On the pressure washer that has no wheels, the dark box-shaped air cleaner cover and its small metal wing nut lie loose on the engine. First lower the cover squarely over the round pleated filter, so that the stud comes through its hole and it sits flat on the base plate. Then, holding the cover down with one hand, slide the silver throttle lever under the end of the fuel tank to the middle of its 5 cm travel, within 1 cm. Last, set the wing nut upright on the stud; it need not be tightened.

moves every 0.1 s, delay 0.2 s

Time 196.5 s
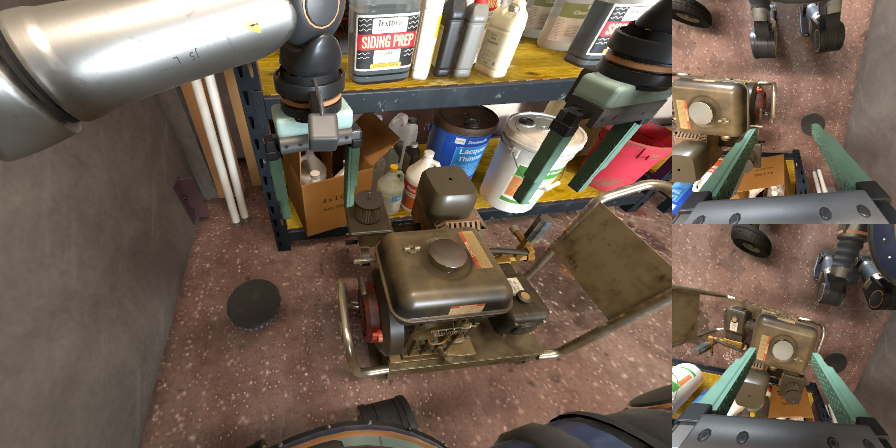C547 R568562323501600500404501472080e616515271 L492570324500600500404500472080e432521286

hold
R500503500 L500503500
R500510500e500509500 L500510500e500509500
R500517500e500518500 L500517500e500518500
R500521500e500522500 L500520500e500522500
R500518500e499519500 L500518500e501519500
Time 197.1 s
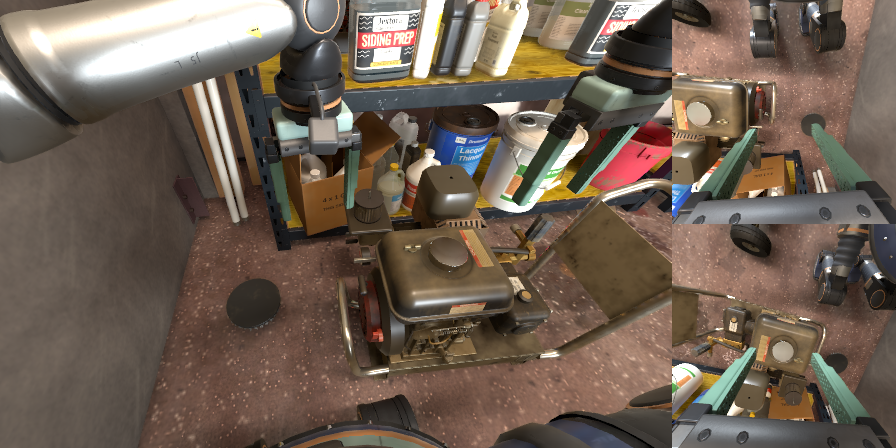C547 R568562323501600500404501472080e616514271 L492571324500600500404500472080e432520286

R500512500e499513500 L500513500e501513499
hold
hold
hold
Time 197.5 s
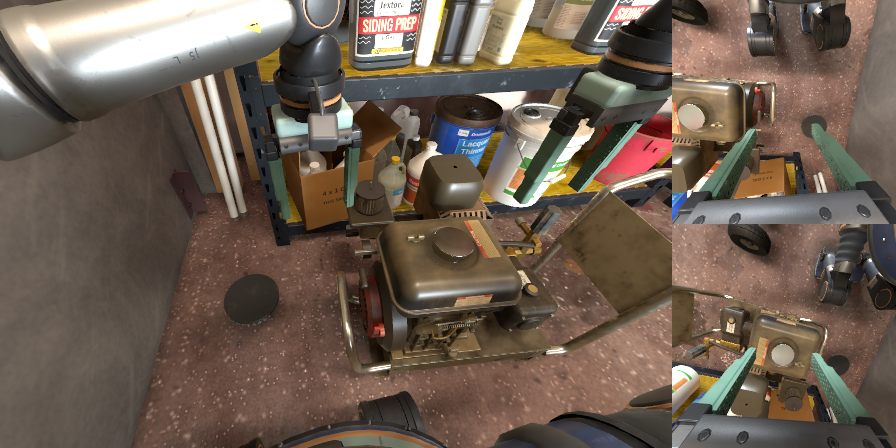C547 R568561323501600500404501472080e615514271 L492570324500600500404500472080e432521286

hold
R500501500
hold
R502501503501500500500
R506501508503501501500
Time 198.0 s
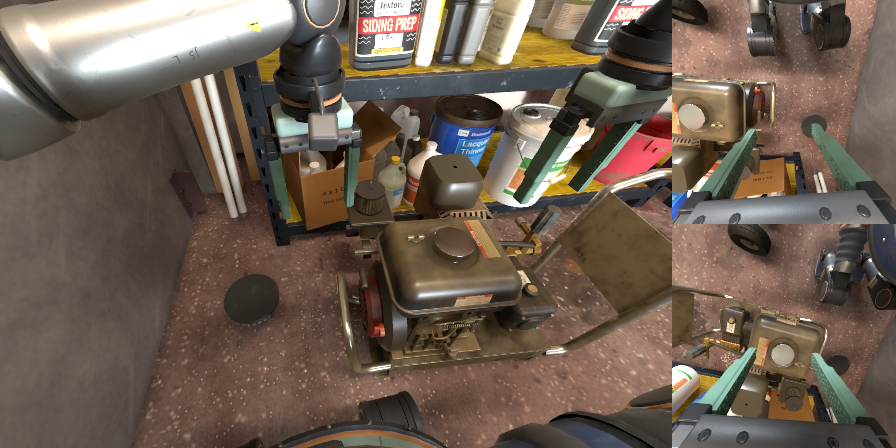C547 R568561323501600500404501472080e615515271 L492570324500600500404500472080e432521286

R510501514505502502500
R515503520507503502500
R520505526510503502500
R524506530511504503500e512533502
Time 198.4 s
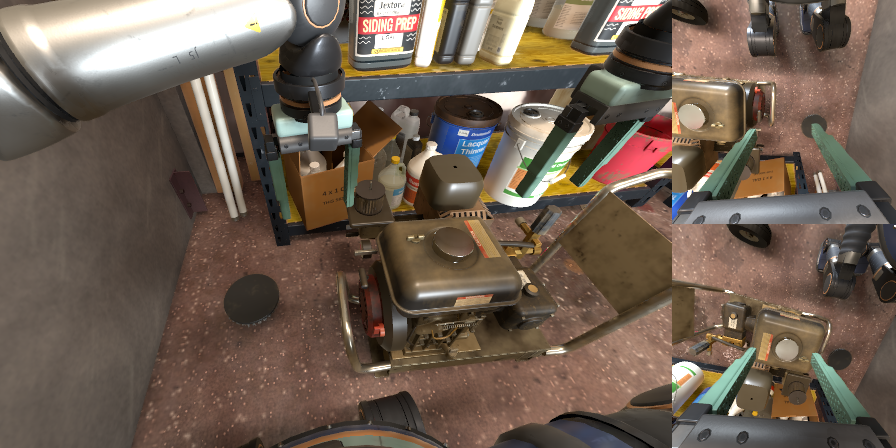C547 R572562327499600506404500474080e617517271 L492570324500600500404500472080e432521286

R527508534512505503500e510536505
R529513537512505502500e508539506
R529516539512506501500e505542509
R528520541512506500500
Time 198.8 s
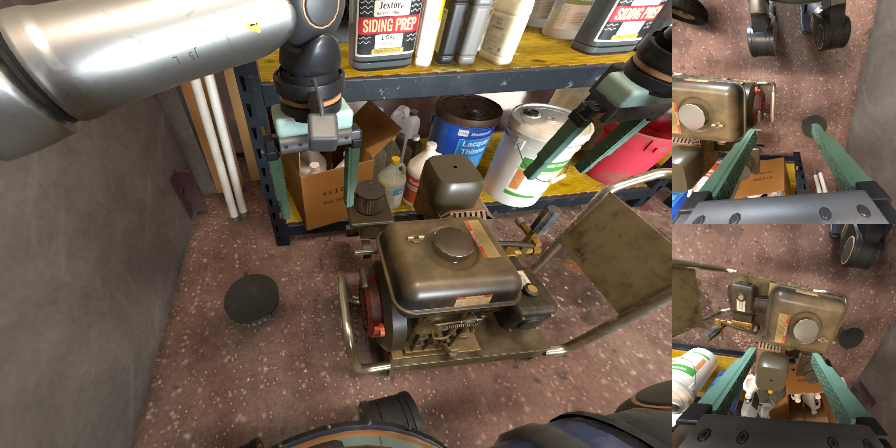C547 R582565341495597523402499480080e621530272 L492570324500600500404501472080e432521286

R525523541511505499500e496545516
R520526542510505498500e491541519
R514527542509505496500e486542522
R506527542508503495500e480540527
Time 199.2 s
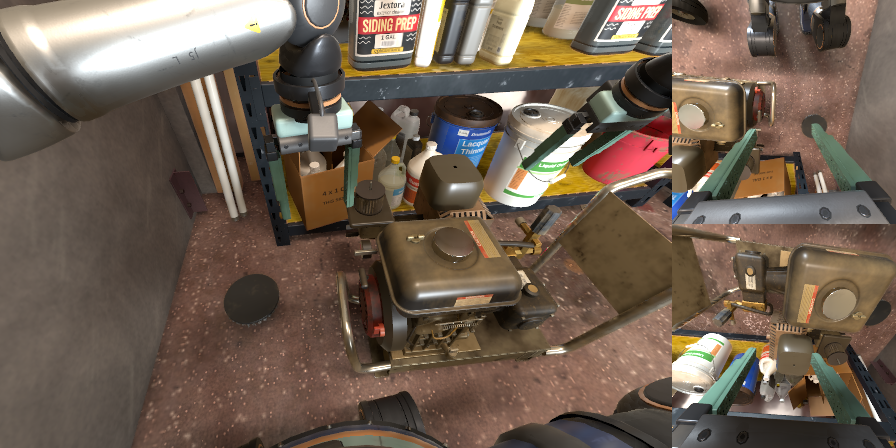C547 R594574359496592539401501489080e622550277 L492570324500600500404501472080e432521286

R499527542507502494500e476537527
R491523540506501493500e472532528
R484519537505500492500e469526528
R479514535505499491500e468522526
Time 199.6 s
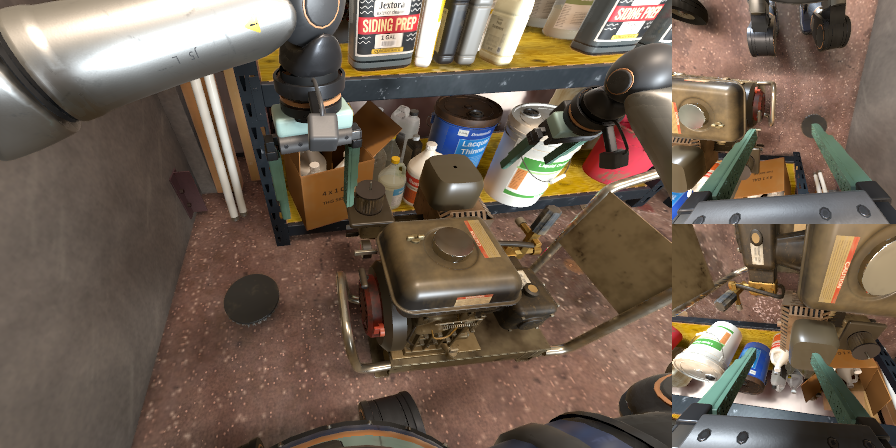C547 R596585378504587548401508494080e613567288 L492570324500600500404500472080e432521286

R476509532505498491500e468517525
R475504528505497491500e469513522
R475500524504497492500e471508519
R476498521504497493500e474505516
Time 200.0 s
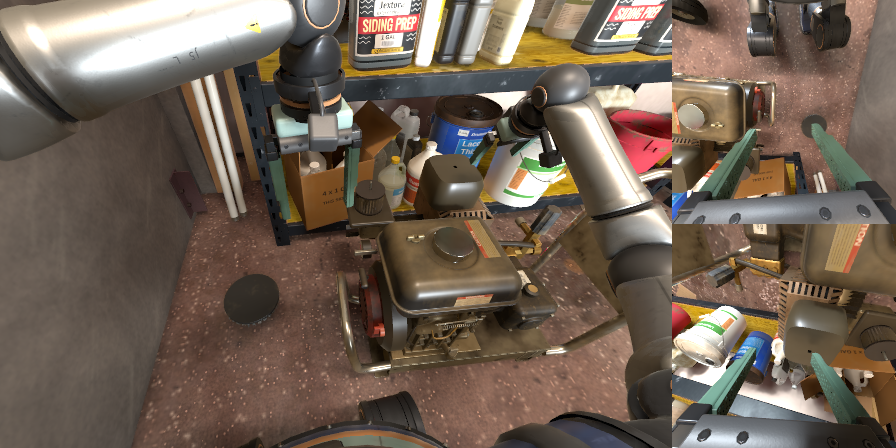C547 R587591392513583554402520493080e599577300 L492570324500600500404500472080e432521286

R480496516503498494500e479503512
R484496511503499495500e484502509
R490497507502499497500e490502505
R495499503
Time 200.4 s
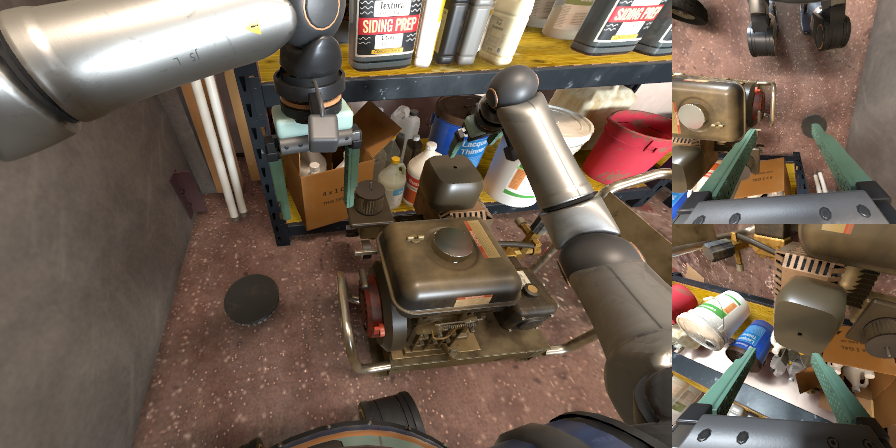C547 R577590400519579559405530491080e588580307 L492570324500600500404500472080e432521286

hold
hold
hold
hold
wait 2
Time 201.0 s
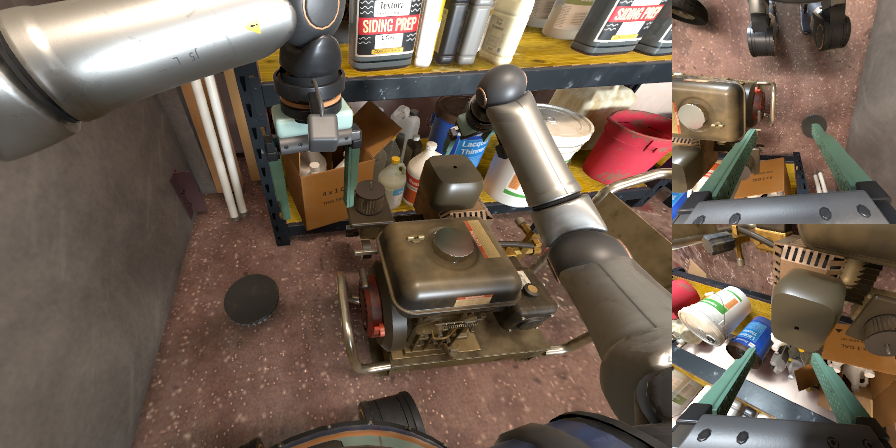C547 R575590401520578560406532490080e585580309 L492570324500600500404500472080e432521286

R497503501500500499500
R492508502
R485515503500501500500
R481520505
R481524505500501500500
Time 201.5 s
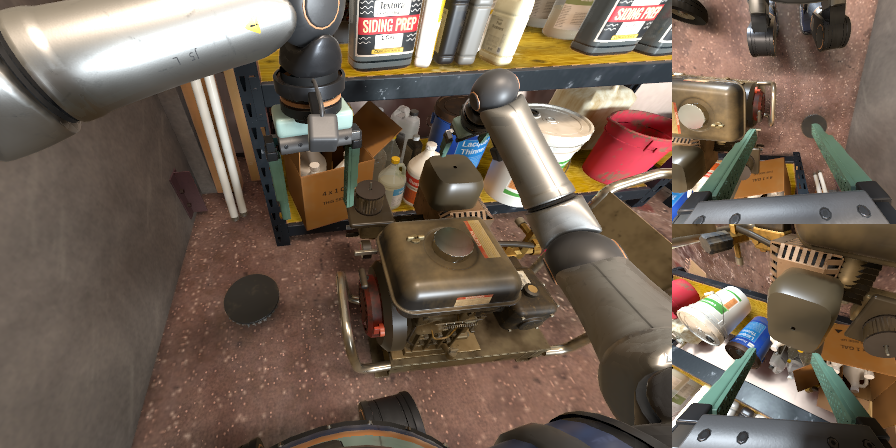C547 R573592402521577560406533491080e584581309 L492570324500600500404500472080e432521286

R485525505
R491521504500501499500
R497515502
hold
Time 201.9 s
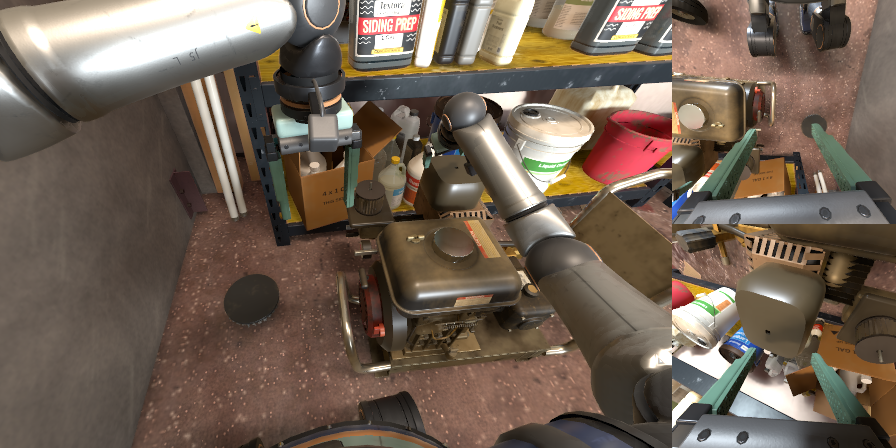C547 R566602404522578559406533492080e579584309 L492570324500600500404500472080e432521286

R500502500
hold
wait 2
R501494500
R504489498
